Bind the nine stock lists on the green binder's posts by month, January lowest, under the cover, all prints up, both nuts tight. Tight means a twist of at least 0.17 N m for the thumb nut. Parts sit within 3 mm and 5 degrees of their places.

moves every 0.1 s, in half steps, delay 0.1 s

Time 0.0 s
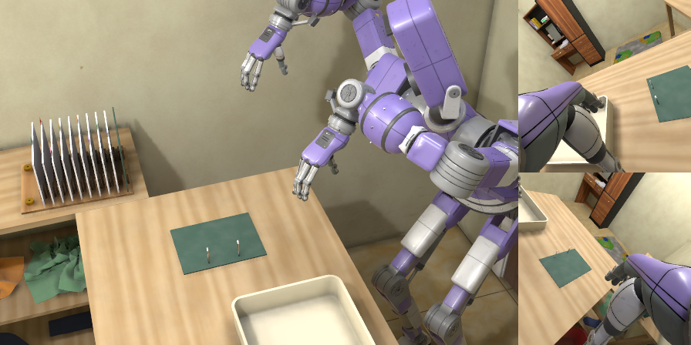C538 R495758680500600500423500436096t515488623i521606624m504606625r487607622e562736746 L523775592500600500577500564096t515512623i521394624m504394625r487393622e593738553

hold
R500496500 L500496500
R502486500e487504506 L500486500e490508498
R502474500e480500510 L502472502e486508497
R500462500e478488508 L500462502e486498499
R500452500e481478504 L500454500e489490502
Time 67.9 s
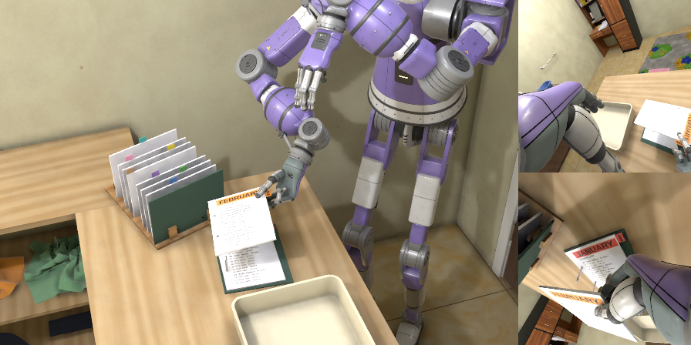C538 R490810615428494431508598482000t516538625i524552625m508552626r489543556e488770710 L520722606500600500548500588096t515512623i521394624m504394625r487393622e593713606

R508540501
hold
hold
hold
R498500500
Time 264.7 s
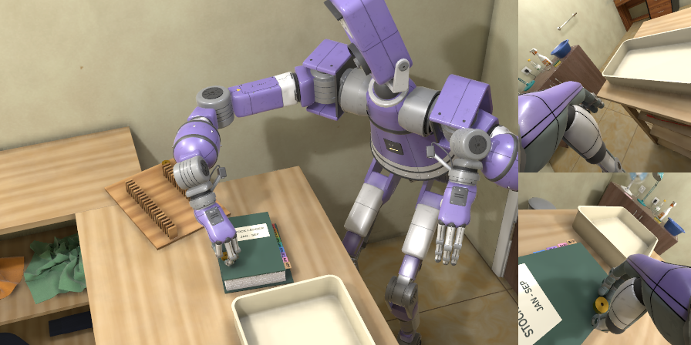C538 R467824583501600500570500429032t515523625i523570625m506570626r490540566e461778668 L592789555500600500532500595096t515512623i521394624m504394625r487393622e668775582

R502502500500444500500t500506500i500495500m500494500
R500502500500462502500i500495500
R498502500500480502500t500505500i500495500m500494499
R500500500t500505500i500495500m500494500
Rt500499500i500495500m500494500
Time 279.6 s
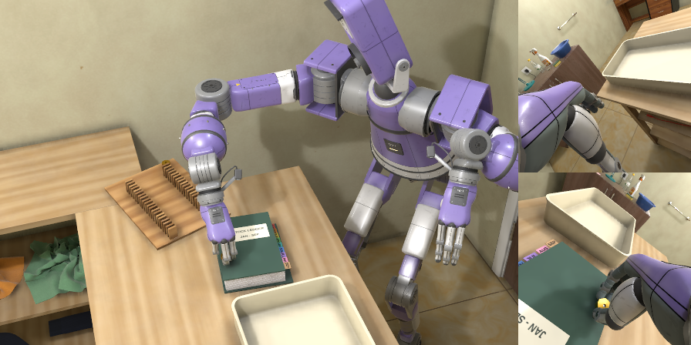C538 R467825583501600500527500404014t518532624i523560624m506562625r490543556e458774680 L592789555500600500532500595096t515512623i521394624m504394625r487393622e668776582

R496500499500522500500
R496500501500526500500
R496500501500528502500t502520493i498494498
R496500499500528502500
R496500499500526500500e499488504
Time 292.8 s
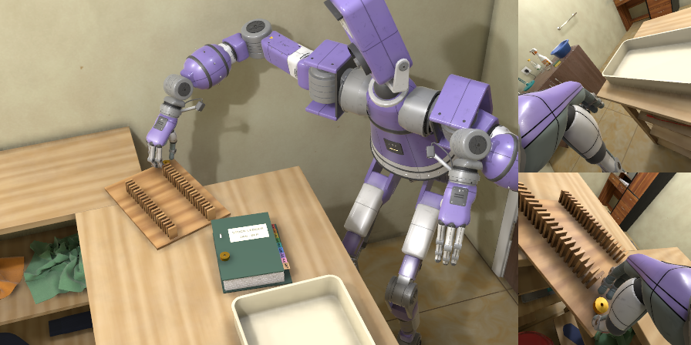C538 R418835692500600500442500418034t514523624i524571625m506571625r490541565e488769755 L592789555500600500532500595096t515512623i521394624m504394625r487393622e668775582

hold
Rt501502500i500498500m500497500
Rt501504500i500496500m500495500
hold
Rt500503500i500496500m500495500
Rt500503500i500496500m500495500
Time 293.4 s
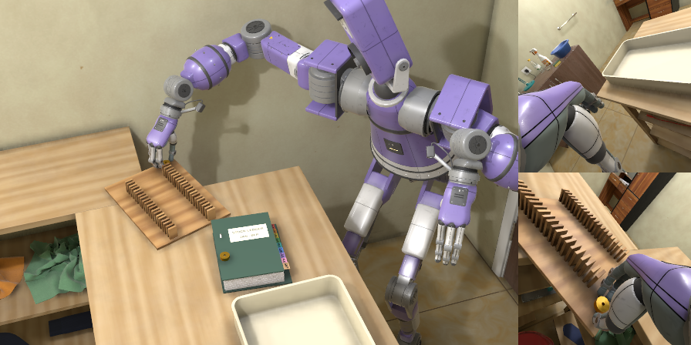C538 R418835692500600500442500418025t515526624i524567625m506566625r490541565e488769755 L592789555500600500532500595096t515512623i521394624m504394625r487393622e668775582

Ri500496500m500495500
Rt500503500i500496500m500495500
Rt500503500i500496500m500495500
Rt500498500i499496500m500500499
Rt500501500i499500500m500499499
Rt501507498i499499499m500497498r500500499
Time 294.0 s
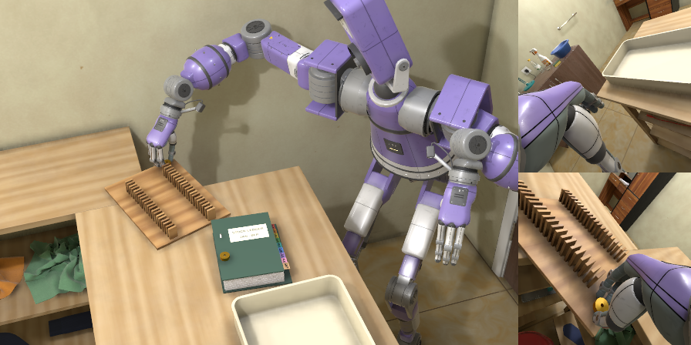C538 R418835692500600500442500418020t515527624i524562625m506561625r490541565e488769755 L592789555500600500532500595096t515512623i521394624m504394625r487393622e668775582

Rt501513497i499497499m500494498r500500497
Rt501510498m500495499
Rt500508498r500500497
Rm500495498r500500497
hold
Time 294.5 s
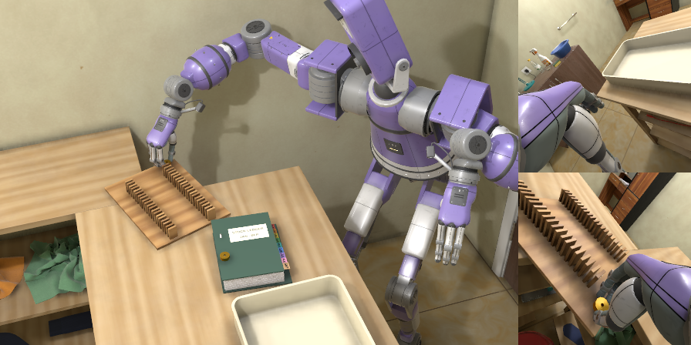C538 R417835692500600500442500418018t515529624i523562625m506561625r490541562e488769755 L592789555500600500532500595096t515512623i521394624m504394625r487393622e668775582

Rt500508498r500500497
R500498500t500509498
R500482500r500501497
R500464500t500510498i500496499
R503458496500494500500r500501498
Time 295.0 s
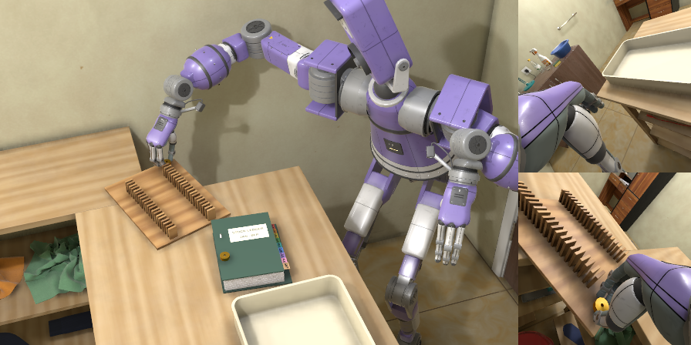C538 R417832692500600500442500419017t515529624i523562625m506560625r490541558e488769756 L592789555500600500532500595096t515512623i521394624m504394625r487393622e668775582

R506460489500488500500r500501499
R513456472500478500500m500494498
R521452455500468500500t500510497i499495498r500501499e486506489
R531454435500460500500e475512481
R540460418500456500500t501511497m499494497
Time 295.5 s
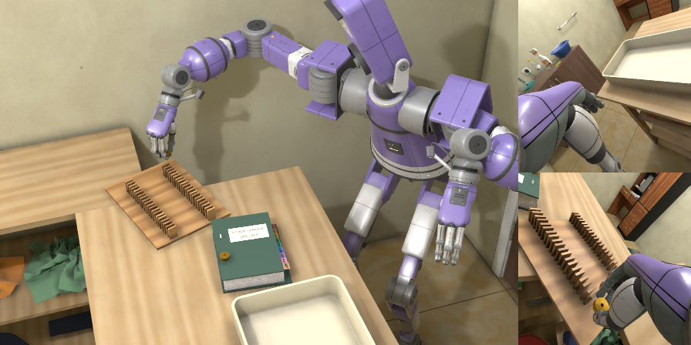C538 R421820685500600500458500409017t515529624i524562625m507560625r490543556e485770753 L592789555500600500532500595096t515512623i521394624m504394625r487393622e668776582

R546470409500456500500
R546480407500458498500
R547484403500458498500
R547488403498458500500
R549494403498460500500
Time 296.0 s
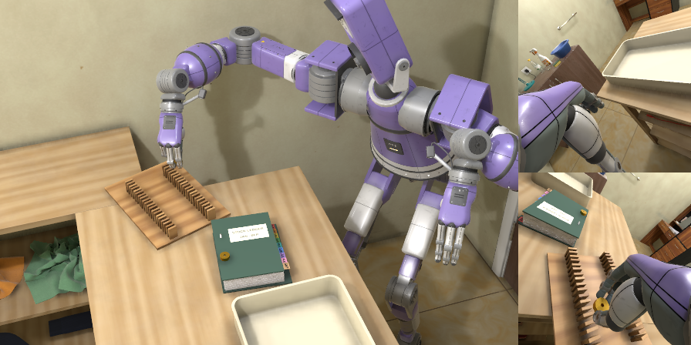C538 R433814661500600500497500400017t515529624i524562625m506560625r490543556e474769742 L592789555500600500532500595096t515512623i521394624m504394625r487393622e668775582

R549496403500460500500
R549498403500460500500
R549502403498460500500
R549504403498462500500
R547506403500462500500
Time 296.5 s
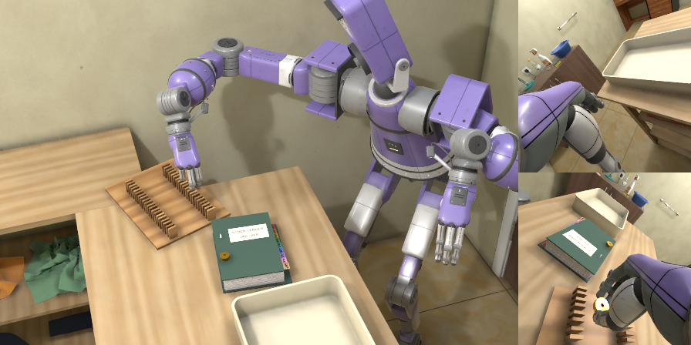C538 R446813636500600500533500406017t515529624i524562625m506560625r490543556e463770723 L592789555500600500532500595096t515512623i521394624m504394625r487393622e668775582

R547510405500462500500
R549514405500462500500e474502401
R546516409500462500500e481502397
R540514416498466500500e488502402
R533518435498476500500
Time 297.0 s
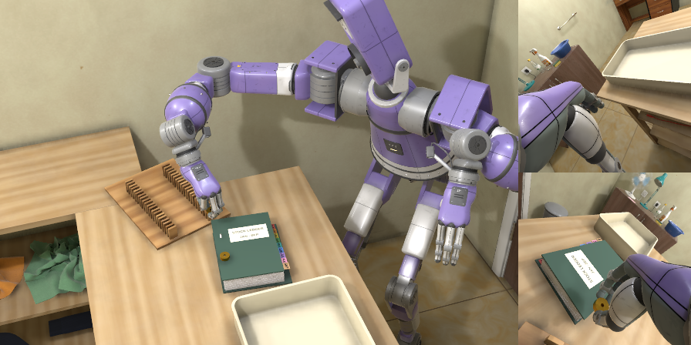C538 R459816611500600501563500423017t515529624i524562625m506560625r490543556e457771697 L592789555500600500532500595096t515512623i521394624m504394625r487393622e668776582

R523516453498486500500
R512510478500494500500
hold
hold
hold
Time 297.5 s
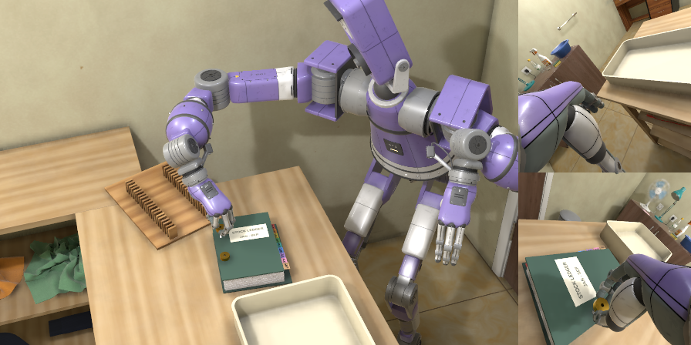C538 R463819603501600500571500429017t515529624i524562625m506560625r490543556e457772690 L592789555500600500532500595096t515512623i521394624m504394625r487393622e668776582

R498508500t500512497i499496499m500495498
R498516498
R498518498
R500514500
R500510500
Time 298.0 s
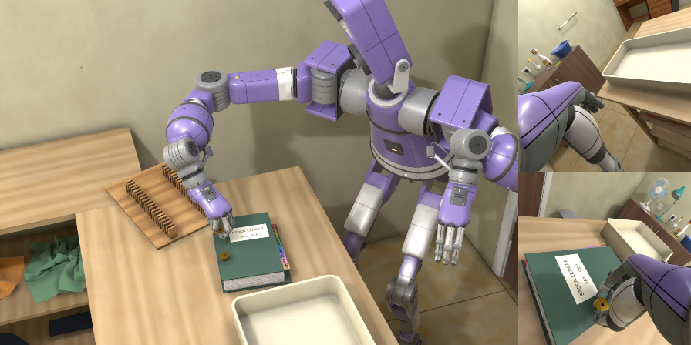C538 R463822603501600500570500429017t515529624i524562625m506560625r490543556e457773689 L592789555500600500532500595096t515512623i521394624m504394625r487393622e668776582

R500510500500504502500
R500506500500526500500
R500502500500550500500
R498502500500572500500
R498502500500582500500e502484543
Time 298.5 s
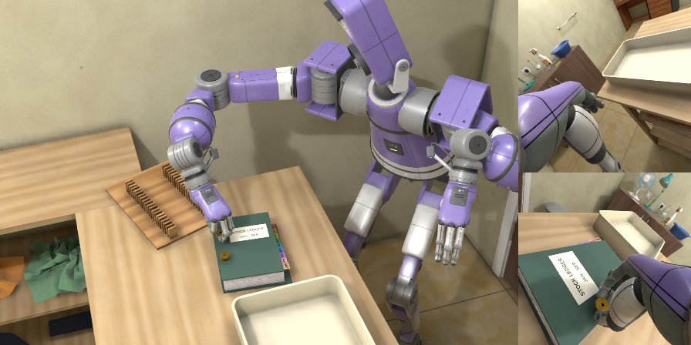C538 R463824603500600500551500414017t514530624i524562625m506560625r490543556e457772696 L592789555500600500532500595096t515512623i521394624m504394625r487393622e668776582

R498500500500588500500
R500500500498588500500
R500502500498590500500
R498502500500594500500
R498502500500600500500
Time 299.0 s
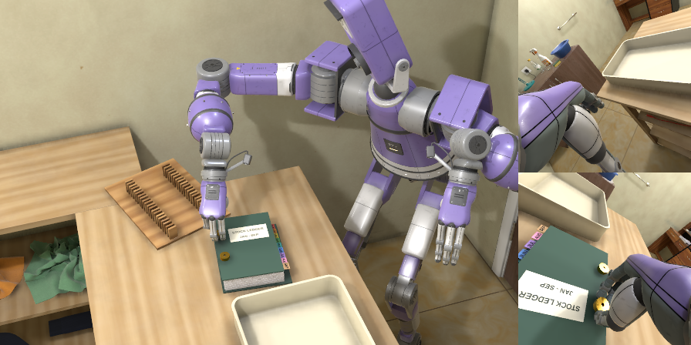C538 R463824603500600500474500403017t514530624i524562625m506560625r490543556e457770700 L592789555500600500532500595096t515512623i521394624m504394625r487393622e668776582

R498500500500604500500
R498500500500604500500
R498500500500588500500
R498500500500568500500
R498500500502538500500t503511497m500494498
